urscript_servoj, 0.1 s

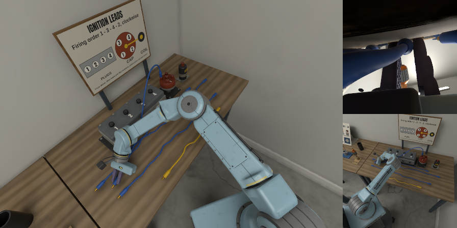R joints -11 75 55 85 -16 52 67, 393 479 15, -60 51 -62, -65 -76 0, 15. Torso joints 496. Base. Camera 123 258 711, 60 -13 -79, -29 -95 -6
servoj([-0.1858, 1.3016, 0.9570, 1.4811, -0.2865, 0.9161, 1.1614])
rq_move(204)
set_torso([0.496])
set_base([0.000, 0.000, 0.0000])

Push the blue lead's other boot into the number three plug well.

servoj([-0.1714, 1.2523, 0.9658, 1.4941, -0.2848, 0.9426, 1.1565])
rq_move(255)
